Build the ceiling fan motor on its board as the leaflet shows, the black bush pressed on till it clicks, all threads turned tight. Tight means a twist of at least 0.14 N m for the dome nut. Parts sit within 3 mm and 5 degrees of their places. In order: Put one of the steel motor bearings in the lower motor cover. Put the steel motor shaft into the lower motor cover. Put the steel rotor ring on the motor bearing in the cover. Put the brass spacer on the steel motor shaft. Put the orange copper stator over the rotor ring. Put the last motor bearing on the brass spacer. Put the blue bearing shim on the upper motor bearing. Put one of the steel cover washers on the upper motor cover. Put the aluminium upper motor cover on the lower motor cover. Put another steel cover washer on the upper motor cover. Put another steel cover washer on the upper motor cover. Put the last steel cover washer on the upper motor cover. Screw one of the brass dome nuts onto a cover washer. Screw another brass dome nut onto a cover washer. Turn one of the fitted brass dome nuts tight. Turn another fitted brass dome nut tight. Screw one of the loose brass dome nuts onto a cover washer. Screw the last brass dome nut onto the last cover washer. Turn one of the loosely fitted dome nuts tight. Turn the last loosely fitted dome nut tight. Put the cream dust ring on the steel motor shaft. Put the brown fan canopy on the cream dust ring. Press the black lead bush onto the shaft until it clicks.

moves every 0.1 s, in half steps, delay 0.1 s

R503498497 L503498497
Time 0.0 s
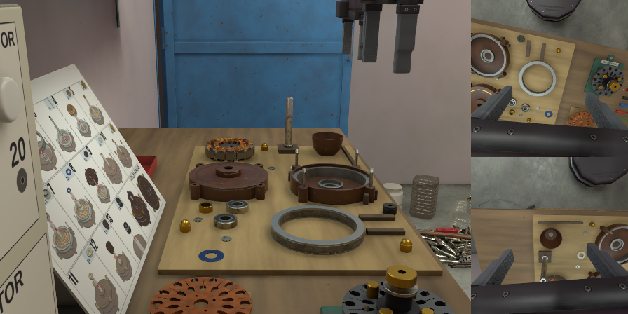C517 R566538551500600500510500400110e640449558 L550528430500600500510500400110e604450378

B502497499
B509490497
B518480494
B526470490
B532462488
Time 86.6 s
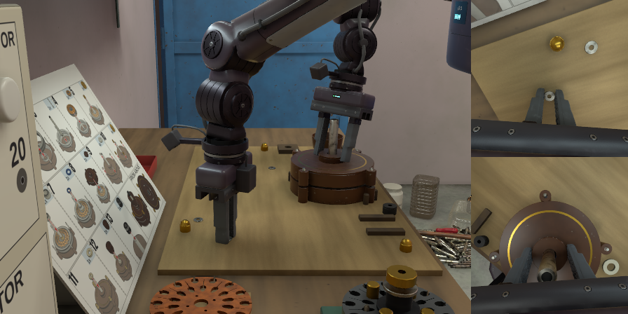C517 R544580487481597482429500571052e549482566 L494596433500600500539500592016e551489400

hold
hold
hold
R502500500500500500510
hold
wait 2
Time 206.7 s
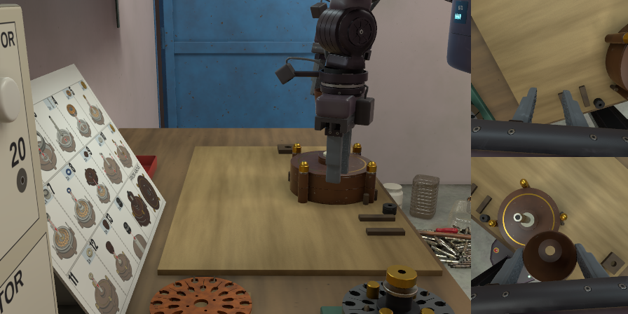C517 R546552504481597482430500571074e565471590 L537571435500600500543500590038e571471377

R490480414
R492500434
R496510460
R500508484
R502502498
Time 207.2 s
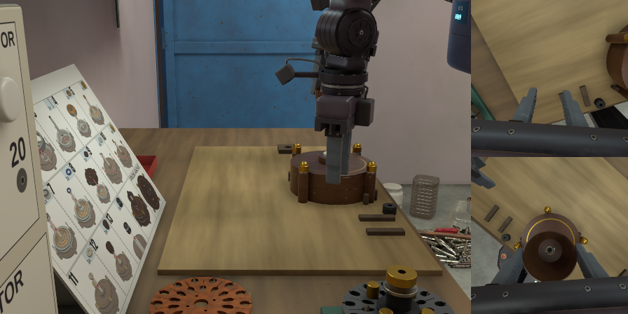C517 R543550486482597482430500571074e554467570 L537571435500600500543500590038e571471377

hold
hold
hold
hold
hold
R502498504
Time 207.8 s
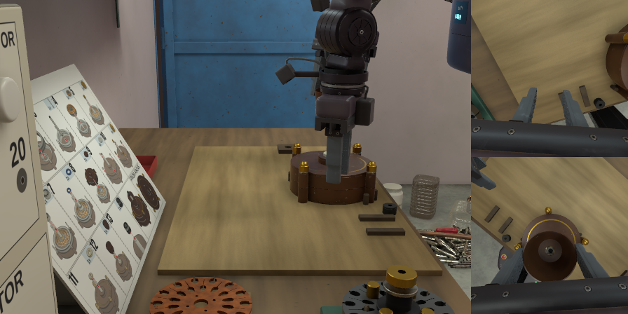C517 R543550486482597482430500571074e554467570 L537571435500600500543500590038e572471377

hold
hold
R502500502
hold
R502502502
R506510504
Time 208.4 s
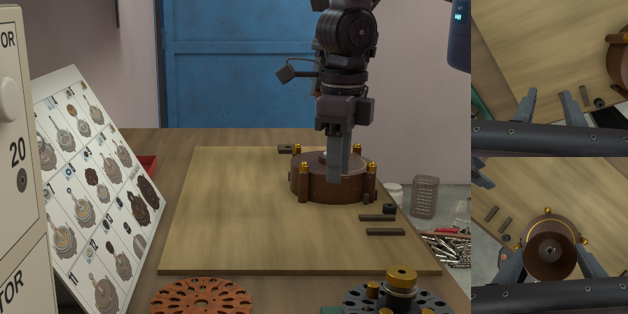C517 R543550486481597482430500571074e554467570 L537571435500600500543500590038e572471377

R506514504
R504514502
R504520502
R502528502
R502536502
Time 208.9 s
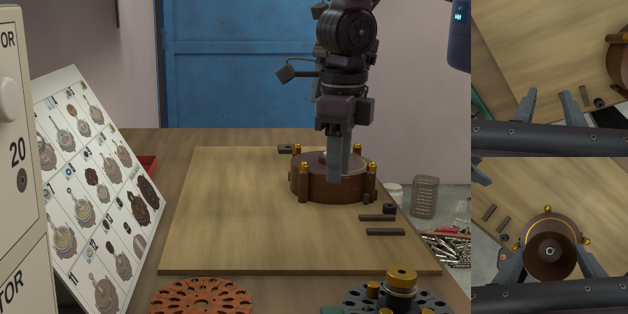C517 R544555487482597482430500571074e553470570 L537571435500600500543500590038e572471377

R502546502
R502546502e492518492
R502542504e494516494
R502532502e494518496
R502522502e494518498
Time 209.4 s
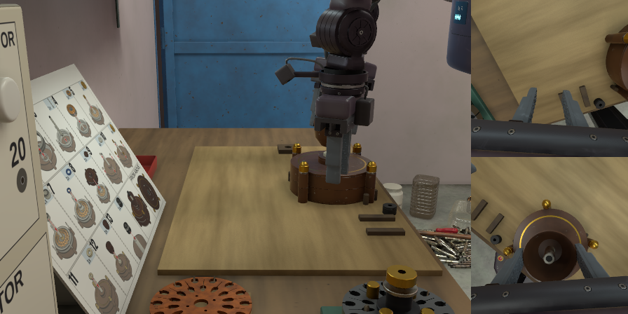C517 R544567487482597482430500571074e551476568 L537571435500600500543500590038e572471377

R502510502
hold
hold
R502500502
R502500502500500500511
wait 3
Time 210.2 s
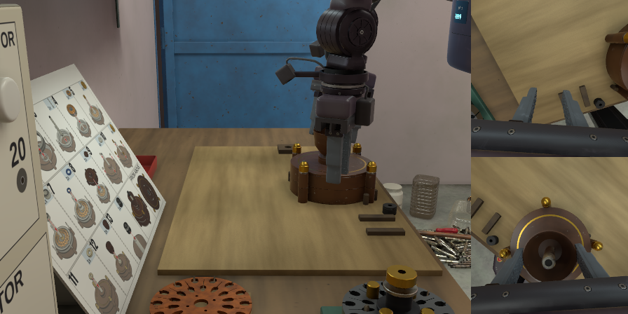C517 R544569487482597482430500571074e550477568 L537571435500600500543500590038e571471377

hold
hold
R504496502 L504498502
R504478504 L510502508500506500500
R508458510502502500500 L518508516500514500500
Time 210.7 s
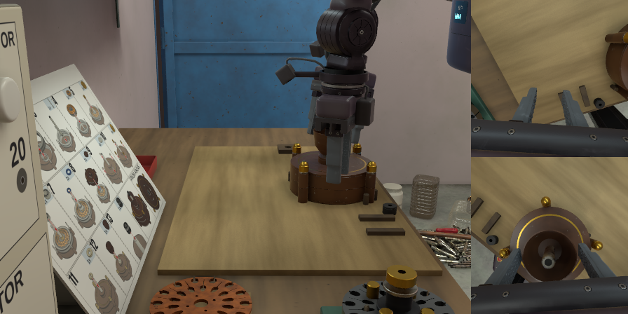C517 R544568487482597482430500571085e551476569 L538571436500600501545499589038e571471377

R528458536504508496500 L530514524500522500500
R542472564506514492500 L536516528500528500500
R520492586508516490500 L540518534500534500500
R489510596508516490500 L540518536500534502500
R469520598508518488500e540510570 L540520534500534500500
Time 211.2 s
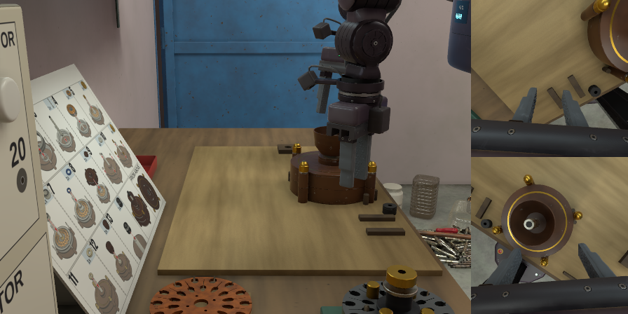C517 R548563505486598489439500579085e558474582 L547576443500600500567500574038e567472381

R463522596508518488500 L540520532500534500500
R462520594508516490500 L542520532500534500500
R465520592508516490500 L542520532500532500500
R466518588508516490500 L542520532500532500500
R468518582506514490500 L540520532500534500500
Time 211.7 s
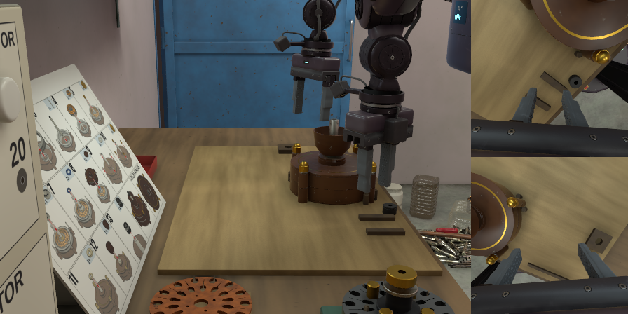C517 R537569531496600498453500588085e568478596 L558582452500600500588500548038e559475389

R476514562504512494500 L538518530500532500500e472506542
R484508540504508496500 L534516526500528500500e476504538
R494502518 L528512518500522500500
L520508510500514500500
L510504504
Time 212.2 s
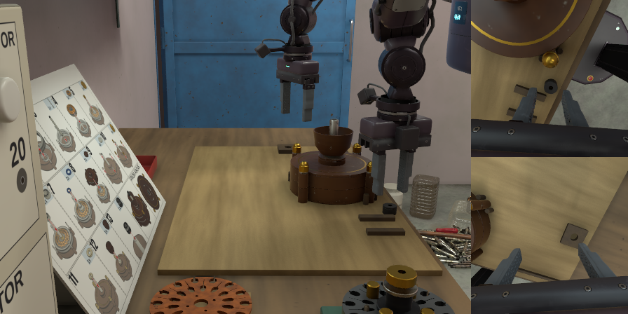C517 R533571541500600500458500591085e571479599 L566586459500600499597500526038e553476399

hold
L502500498502500500500
hold
L502498500
L502498500
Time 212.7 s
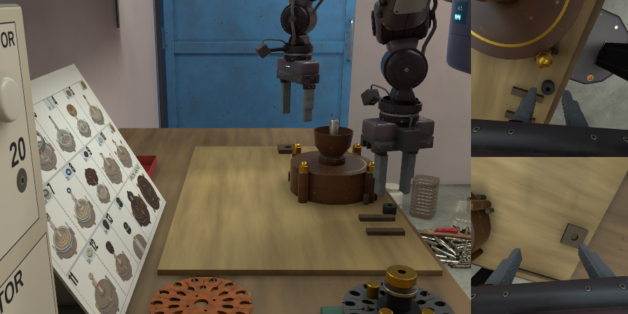C517 R533571541500600500458500591085e571479599 L566587459500600500597500525038e553477399

hold
R502498498
R502498496
hold
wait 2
L500514498
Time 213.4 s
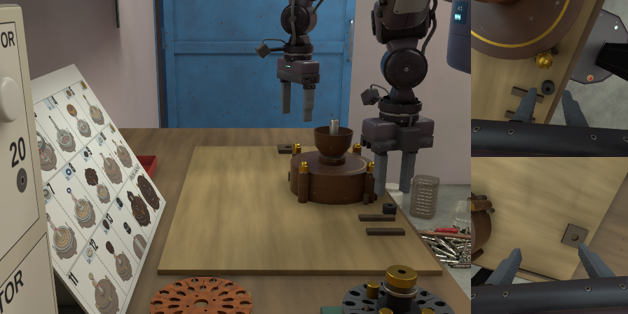C517 R533571540500600500458500591085e571479599 L566587459500600500597500525038e553477399

L500528496
L500528496
L500522498
L502520498
L502516500
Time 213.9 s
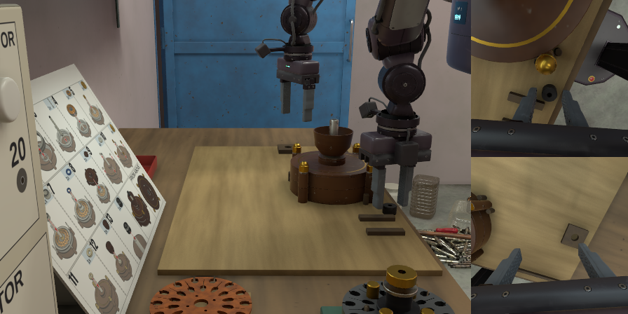C517 R533571540500600500458500591085e571479599 L566593459500600500597500525038e552481399

L502508500
L502502500
hold
L502500500500500502475
hold
hold
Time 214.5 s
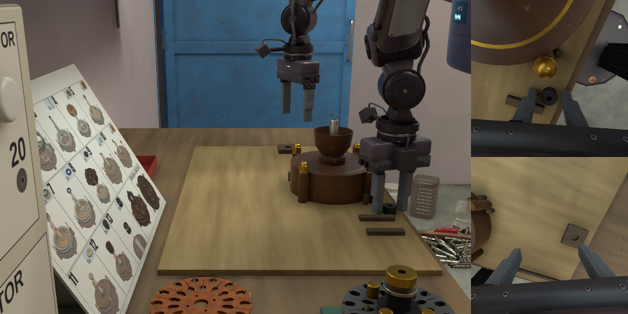C517 R533571540500600500458500591085e571479599 L566595459500600500597500525038e551483400

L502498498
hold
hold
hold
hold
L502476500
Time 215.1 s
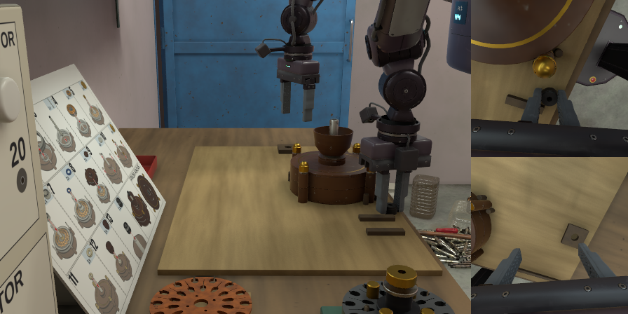C517 R533571540500600500458500591085e571479599 L566595459500600500597500525023e552483400

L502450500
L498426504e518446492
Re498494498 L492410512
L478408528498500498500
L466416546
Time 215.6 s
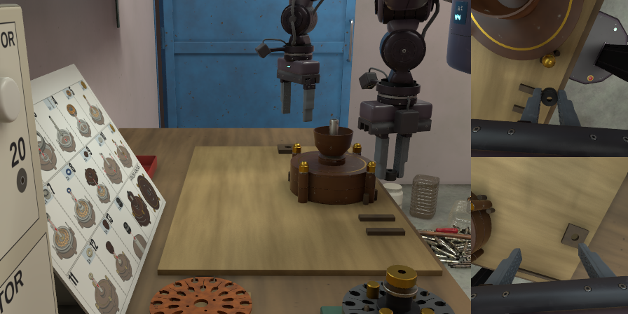C517 R533571540500600500458500591085e571478599 L563575462500600500597500525024e556468399

L454428560
L448440568
L448448568
L452452564
L464464548
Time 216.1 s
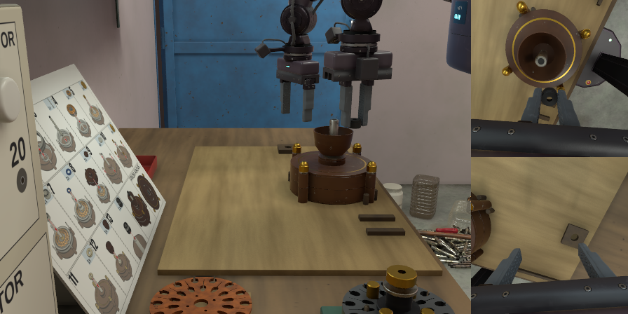C517 R533571540500600500458500591085e571478599 L549558480501600499597500525023e554460412

L478476530
L490488512
hold
L502500498
hold
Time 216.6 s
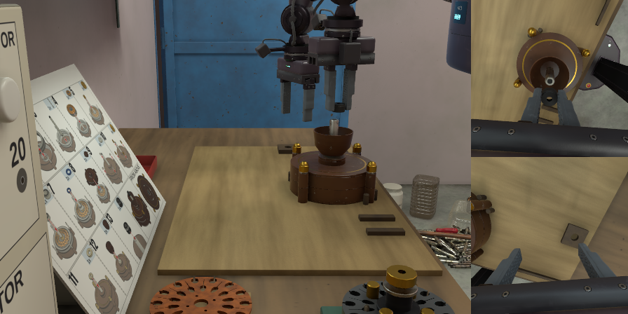C517 R533571540500600500458500591085e571478599 L546555484500600500597500525023e554459415

L502500500
L500506508
L496512516
L496514516
L500514510
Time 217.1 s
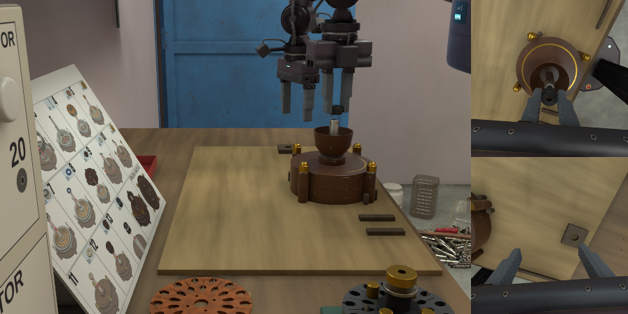C517 R533571540500600500458500591085e571478599 L545557487500600499597500525023e553460418

L502514502
L502514498
L502514498e498504506
L502516498e498504506
L502516498
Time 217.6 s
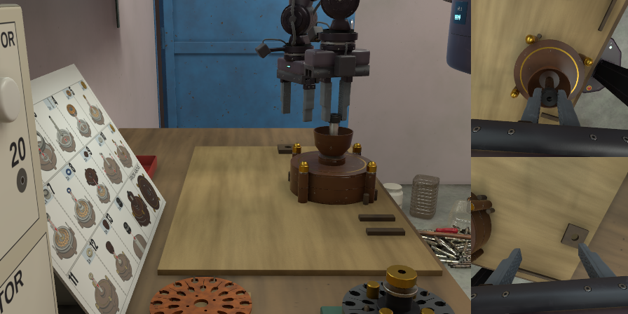C517 R533571540500600500458500591085e571479599 L545562488500600499597500525023e552462420

L502512500
hold
hold
hold
L502504498
L502500498
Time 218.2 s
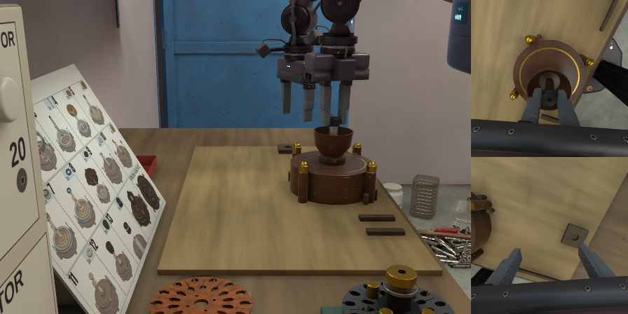C517 R533571540500600500458500591085e571479599 L545562488500600499597500525023e552462421

L502498498
L502494498
hold
hold
L504498498
hold
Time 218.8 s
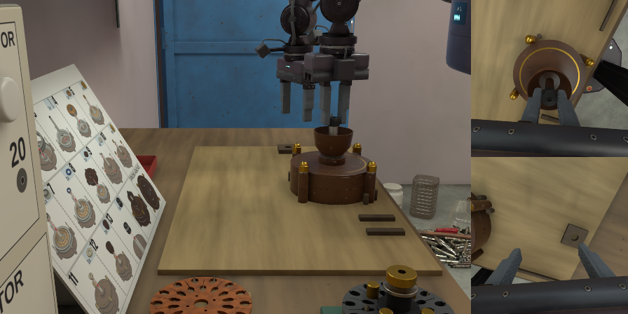C517 R533571540500600500458500591085e571479599 L545562488500600500597500525023e552462420

hold
L502498498
L502498498500500500513
hold
hold
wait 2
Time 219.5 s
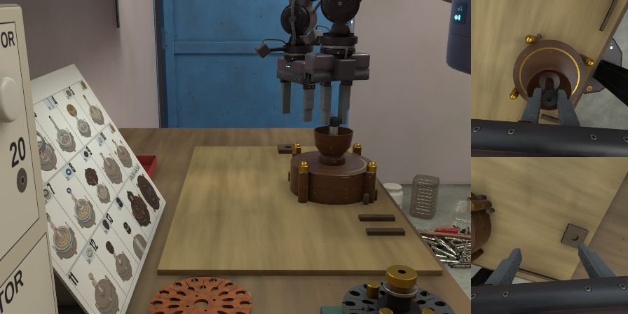C517 R533571540500600500458500591085e571479599 L545562488500600500597500525034e552462420

hold
hold
L502484496
L502462494500498500500
L496466474500488500500
L490488444500474500500
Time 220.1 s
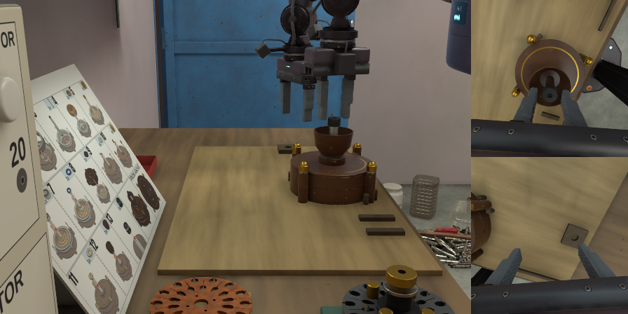C517 R533571540500600500458500591085e571479599 L545558488500600500597500526036e553460419

L486506426500466500500
L484516420500464500500
L484518422500466500500
L484518422500466500500
L484518422500464500500e524514442
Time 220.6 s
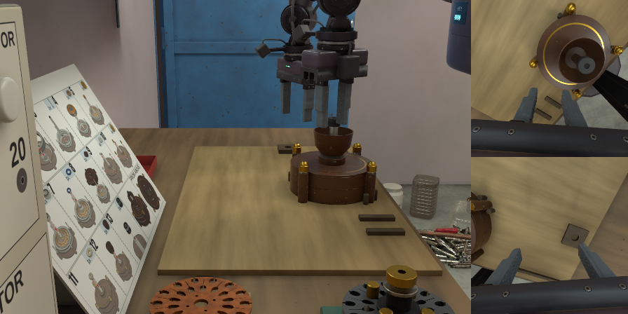C517 R533571540500600500458500591085e571479599 L539560467500600500583500556036e558464398

L484518422500464500500
L484518424500464500500
L486520424500464500500
L486524428498466502500
L486526434498468502500
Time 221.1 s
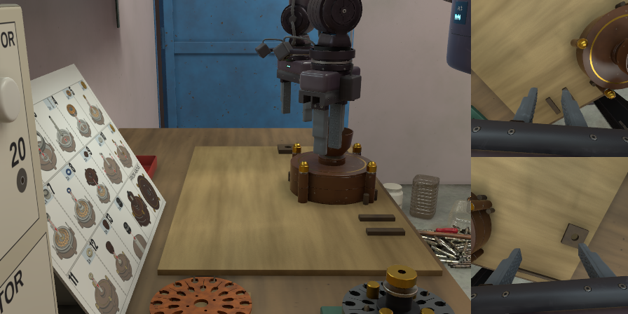C517 R533571540500600500458500591085e571479599 L535565448501600500561499579036e565468385

L490524450500474500500
L494518468500482500500
L498510482
L500502494500498502500
hold
